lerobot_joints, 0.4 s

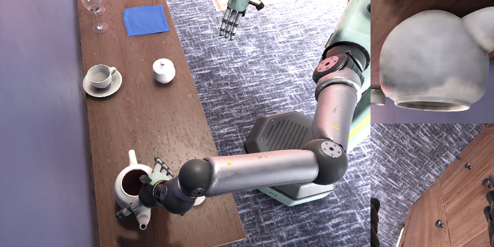R joints 130 3 -110 92 -71 40 89, 484 37 910, 0 0 -100, 0 100 0, 126, tips 0 -75 145, 23 74 147, 0 74 147, -23 74 147. L joints 36 106 -37 64 -65 32 -30, 417 782 890, 57 -6 -82, 10 99 0, 126, tips 0 93 134, 23 -90 136, 0 -90 136, -23 -90 136. Torso joints 521. Camera 177 951 1697, 26 -44 -86, -86 -51 1
{"right_j1.pos": 130.4, "right_j2.pos": 3.5, "right_j3.pos": -110.0, "right_j4.pos": 92.4, "right_j5.pos": -70.9, "right_j6.pos": 39.6, "right_j7.pos": 88.5, "right_grip.pos": 100, "right_thumb_x.pos": 0.0, "right_thumb_y.pos": -75.3, "right_thumb_z.pos": 145.1, "right_index_x.pos": 23.0, "right_index_y.pos": 73.6, "right_index_z.pos": 146.7, "right_middle_x.pos": 0.0, "right_middle_y.pos": 73.6, "right_middle_z.pos": 146.7, "right_ring_x.pos": -23.0, "right_ring_y.pos": 73.6, "right_ring_z.pos": 146.7, "left_j1.pos": 36.1, "left_j2.pos": 106.0, "left_j3.pos": -36.8, "left_j4.pos": 64.2, "left_j5.pos": -65.2, "left_j6.pos": 32.4, "left_j7.pos": -29.9, "left_grip.pos": 100, "left_thumb_x.pos": 0.0, "left_thumb_y.pos": 92.8, "left_thumb_z.pos": 134.0, "left_index_x.pos": 23.0, "left_index_y.pos": -90.4, "left_index_z.pos": 136.1, "left_middle_x.pos": 0.0, "left_middle_y.pos": -90.4, "left_middle_z.pos": 135.7, "left_ring_x.pos": -23.0, "left_ring_y.pos": -90.4, "left_ring_z.pos": 135.8, "t1.pos": 521.5}

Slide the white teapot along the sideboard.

{"right_j1.pos": 130.4, "right_j2.pos": 3.5, "right_j3.pos": -110.0, "right_j4.pos": 92.5, "right_j5.pos": -70.9, "right_j6.pos": 39.5, "right_j7.pos": 88.6, "right_grip.pos": 100, "right_thumb_x.pos": 0.0, "right_thumb_y.pos": -75.3, "right_thumb_z.pos": 145.1, "right_index_x.pos": 23.0, "right_index_y.pos": 73.6, "right_index_z.pos": 146.8, "right_middle_x.pos": 0.0, "right_middle_y.pos": 73.6, "right_middle_z.pos": 146.8, "right_ring_x.pos": -23.0, "right_ring_y.pos": 73.6, "right_ring_z.pos": 146.8, "left_j1.pos": 36.2, "left_j2.pos": 104.1, "left_j3.pos": -37.5, "left_j4.pos": 64.1, "left_j5.pos": -63.5, "left_j6.pos": 31.0, "left_j7.pos": -29.3, "left_grip.pos": 100, "left_thumb_x.pos": 0.0, "left_thumb_y.pos": 90.8, "left_thumb_z.pos": 135.4, "left_index_x.pos": 23.0, "left_index_y.pos": -89.4, "left_index_z.pos": 137.1, "left_middle_x.pos": 0.0, "left_middle_y.pos": -89.4, "left_middle_z.pos": 137.5, "left_ring_x.pos": -23.0, "left_ring_y.pos": -89.3, "left_ring_z.pos": 137.2, "t1.pos": 521.5}
